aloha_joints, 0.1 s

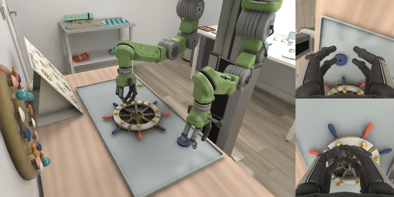R joints -16 -3 74 38 126 140 -37, 528 -68 72, 0 0 -100, -100 1 0, 0, tips 18 -7 148, 18 4 146, -18 6 146, -18 -5 147. L joints 18 -35 86 64 116 152 -67, 415 308 73, 0 0 -100, 97 25 0, 42, tips 19 29 147, 18 -29 147, -18 -29 147, -18 29 147. Torso joints 661. Base. Camera 881 723 630, -43 -72 -54, -87 50 3
[0.318, -0.612, 1.500, 1.112, 2.028, 2.657, -1.176, 0.33, 0.019, 0.029, 0.147, 0.018, -0.029, 0.147, -0.018, -0.029, 0.147, -0.018, 0.029, 0.147, -0.280, -0.052, 1.290, 0.668, 2.204, 2.441, -0.653, 0.00, 0.018, -0.007, 0.148, 0.018, 0.004, 0.146, -0.018, 0.006, 0.146, -0.018, -0.005, 0.147, 0.661, 0.000, 0.000, 0.000]

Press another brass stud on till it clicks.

[0.318, -0.609, 1.493, 1.115, 2.032, 2.652, -1.173, 0.33, 0.019, 0.028, 0.146, 0.018, -0.029, 0.147, -0.018, -0.029, 0.147, -0.018, 0.029, 0.146, -0.305, -0.232, 1.400, 0.756, 2.171, 2.487, -0.664, 0.00, 0.018, 0.006, 0.142, 0.018, -0.010, 0.140, -0.018, -0.008, 0.140, -0.018, 0.009, 0.140, 0.661, 0.000, 0.000, 0.000]
